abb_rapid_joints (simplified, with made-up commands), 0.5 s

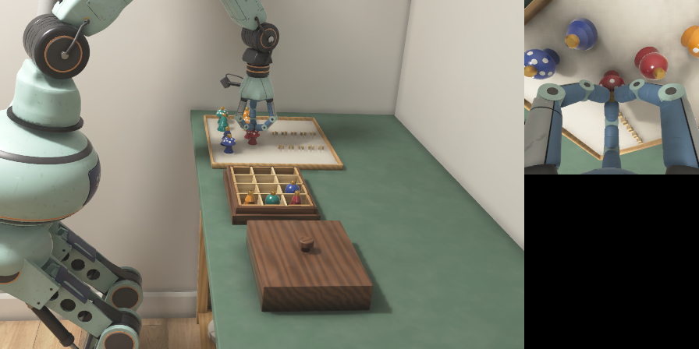R joints -23 31 103 -7 36 -2, 434 195 48, 0 0 -100, 87 50 0, 6, tips 0 -11 131, 10 6 131, -9 5 132. Torso joints 204. Base. Camera 186 -1569 660, 14 91 -38, 99 -13 7
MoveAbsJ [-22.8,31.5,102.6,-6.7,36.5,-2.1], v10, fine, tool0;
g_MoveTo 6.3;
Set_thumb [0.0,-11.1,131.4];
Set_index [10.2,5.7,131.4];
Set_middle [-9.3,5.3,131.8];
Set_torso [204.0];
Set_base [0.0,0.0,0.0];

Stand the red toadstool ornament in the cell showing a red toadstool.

MoveAbsJ [-18.4,22.7,105.2,-4.7,42.3,-8.4], v200, fine, tool0;
g_MoveTo 0.0;
Set_thumb [0.0,-6.3,128.5];
Set_index [3.1,2.2,126.6];
Set_middle [-2.1,1.0,126.9];
Set_base [-0.2,0.0,0.0];
